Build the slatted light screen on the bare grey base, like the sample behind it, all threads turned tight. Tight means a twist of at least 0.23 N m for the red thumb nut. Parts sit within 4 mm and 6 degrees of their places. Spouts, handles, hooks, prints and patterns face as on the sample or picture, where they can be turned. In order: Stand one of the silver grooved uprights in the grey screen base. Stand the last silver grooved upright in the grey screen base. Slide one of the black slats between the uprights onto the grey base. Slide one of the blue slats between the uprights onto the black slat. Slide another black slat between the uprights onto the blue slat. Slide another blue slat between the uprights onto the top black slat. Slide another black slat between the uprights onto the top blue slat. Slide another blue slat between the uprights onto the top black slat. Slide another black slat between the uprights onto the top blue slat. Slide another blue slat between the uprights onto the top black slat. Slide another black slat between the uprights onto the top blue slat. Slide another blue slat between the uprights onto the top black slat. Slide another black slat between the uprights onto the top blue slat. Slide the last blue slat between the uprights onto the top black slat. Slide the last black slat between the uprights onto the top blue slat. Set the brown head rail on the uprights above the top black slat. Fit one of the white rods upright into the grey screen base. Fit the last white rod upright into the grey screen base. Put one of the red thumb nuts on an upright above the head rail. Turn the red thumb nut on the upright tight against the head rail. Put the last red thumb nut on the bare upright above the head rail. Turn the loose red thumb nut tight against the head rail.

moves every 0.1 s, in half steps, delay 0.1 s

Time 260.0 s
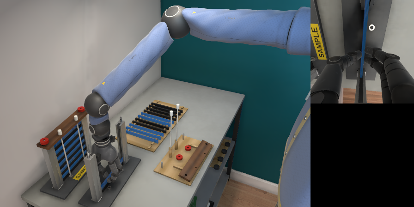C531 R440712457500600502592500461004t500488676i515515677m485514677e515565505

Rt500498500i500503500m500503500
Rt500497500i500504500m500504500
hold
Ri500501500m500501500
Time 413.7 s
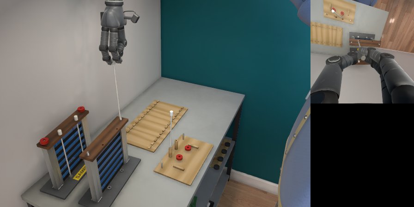C531 R458588474494599489465488407000t500489675i515499673m485516678e564486525

R491524494
R500538500
R502536500
R501520496
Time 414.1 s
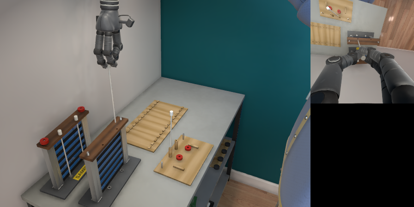C531 R453590472493599488462486409000t500489675i515499673m485516678e560487524

hold
R503498493
Rt500520490m500473487
R502498498
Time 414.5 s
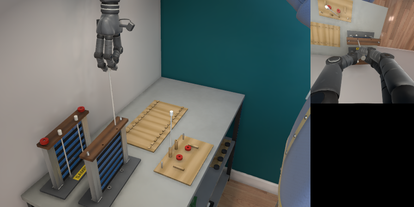C531 R454593472493599488462486409000t500489675i515499673m485516678e560489525

hold
hold
R500498498
hold
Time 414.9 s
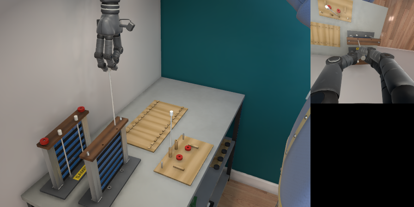C531 R453594472493599488462486409000t500489675i515499673m485516678e560489525

hold
hold
R509504494
R513510493
R511514496
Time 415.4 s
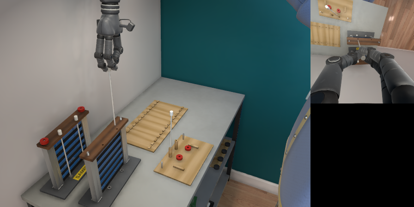C531 R454594472493599488462486409000t500489675i515499673m485516678e560489525

R507512497
R503510495
R501506496
R501506496
